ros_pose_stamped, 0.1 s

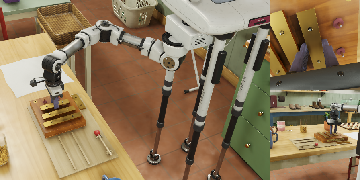R 805 -94 67, 1 0 -100, 1 -100 0, 30. Camera 1137 1140 1182, -41 -66 -63, -88 47 7
pose: {position: {x: 0.8054, y: -0.0942, z: 0.0666}, orientation: {x: 1.000, y: 0.003, z: 0.004, w: 0.002}}
gripper: {position: 0.0295}

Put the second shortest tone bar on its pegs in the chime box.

pose: {position: {x: 0.8054, y: -0.0941, z: 0.0643}, orientation: {x: 1.000, y: 0.003, z: 0.005, w: 0.002}}
gripper: {position: 0.0196}
